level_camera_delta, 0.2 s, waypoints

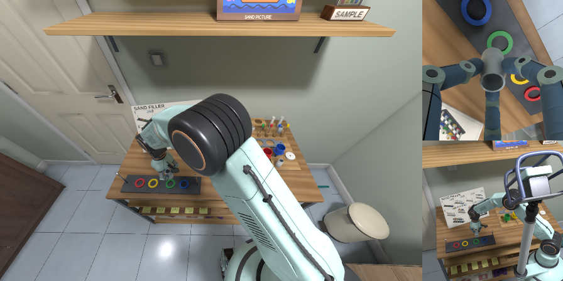R -211 629 325, 1 100 -1, -92 1 -40, 23, tips 0 -20 146, 17 10 146, -17 10 146. Base. Head 0 50. Camera 768, 0 76 64, 100 0 0

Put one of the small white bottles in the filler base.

R390530490500501502486t500505498i492496497m508497497 B500500500 E499500
